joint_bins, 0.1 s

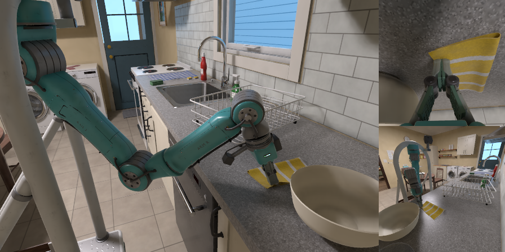R joints 37 36 96 9 -111 -19, 880 -388 937, 36 -9 -93, 23 97 0, 0. Camera 499 -804 1339, 29 87 -41, 94 -34 -4

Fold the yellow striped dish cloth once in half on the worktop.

126 132 123 128 126 112 58
